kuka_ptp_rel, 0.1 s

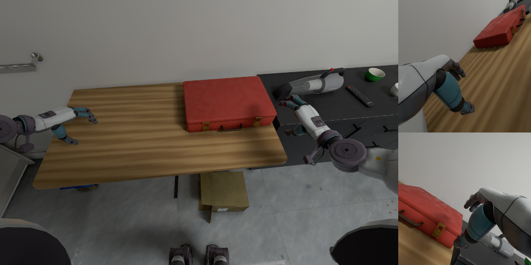R joints 29 86 -62 125 -54 -34 125, 549 -356 185, 63 16 -76, 73 20 65, 99, tips 21 -2 153, 30 117 155, 6 117 155. L joints -53 83 35 114 93 -20 -22, 506 480 153, 17 -10 -98, -86 47 -20, 87, tips 21 -4 153, 30 -111 155, 6 -111 155. Torso joints 560. Base. Head 0 56. Camera 111 0 728, 56 0 -83, 0 -100 0

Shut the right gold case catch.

R: PTP_REL {A1 0.35, A2 1.05, A3 0.41, A4 0.24, A5 1.07, A6 1.39, A7 -0.11}
R: GRIP(99.3)
L: GRIP(87.0)
